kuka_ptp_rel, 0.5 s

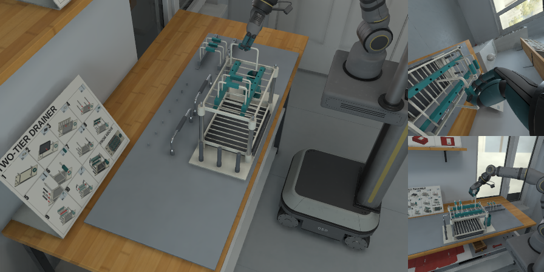R joints -24 15 14 78 18 52 -66, 444 345 340, 34 -1 -94, 0 100 -1, 8, tips 13 29 104, 20 49 105, 5 49 105. Torso joints 577. Base. Camera 159 1435 1141, 25 -63 -74, -93 -36 0

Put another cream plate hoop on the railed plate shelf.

PTP_REL {A1 -6.01, A2 6.24, A3 0.09, A4 -5.65, A5 -5.71, A6 -2.06, A7 6.84}
GRIP(0.0)
